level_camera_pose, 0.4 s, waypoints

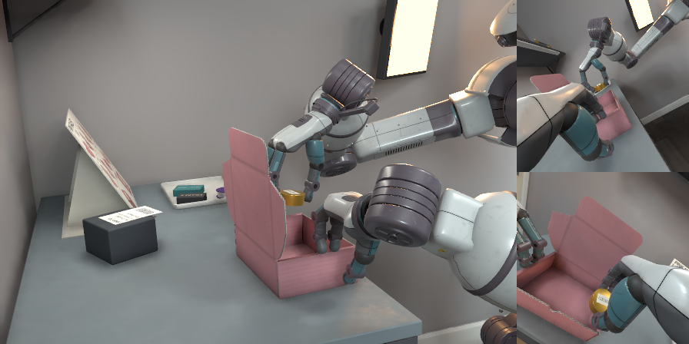R 49 299 1102, -14 99 -4, -92 -14 -36, 48, tips 21 22 153, 30 91 155, 6 90 155. L 115 354 878, -17 89 42, 32 45 -83, 50, tips 22 -23 153, 30 -93 155, 6 -94 154. Base. Camera 1283, -1 22 97, 100 5 0
R512575526486599496408486464048t500500500i500500500m500500500 L529588470483589542532545417050t500500500i500500500m500500500 B500500500

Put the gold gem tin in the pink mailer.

R508591510497600500407497464033t501513498i500492499m500495499 L529591470484590540531543415035t499500500i500510499m500499500
